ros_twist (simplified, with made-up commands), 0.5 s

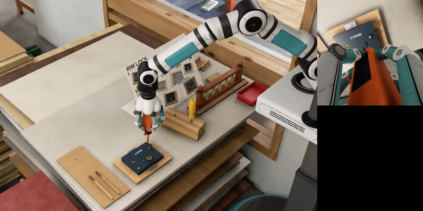R 455 513 189, -2 1 -100, -97 -23 1, 37, tips 0 -29 147, 27 -7 146, 9 22 144, -11 24 145, -24 -6 145. Base. Camera -427 1340 1303, 54 -54 -64, -71 -71 0

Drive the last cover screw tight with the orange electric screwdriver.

twist: {linear: {x: 0.004, y: -0.004, z: -0.014}, angular: {x: -0.22, y: -0.08, z: 0.00}}
gripper: {position: 0.022}
thumb: {thumb_x: 0.000, thumb_y: 0.000, thumb_z: 0.000}
index: {index_x: 0.000, index_y: 0.000, index_z: 0.000}
middle: {middle_x: 0.000, middle_y: 0.000, middle_z: 0.000}
ring: {ring_x: 0.000, ring_y: 0.000, ring_z: 0.000}
little: {little_x: 0.000, little_y: 0.000, little_z: 0.000}
cmd_vel: {linear: {x: 0.000, y: 0.000}, angular: {z: 0.000}}
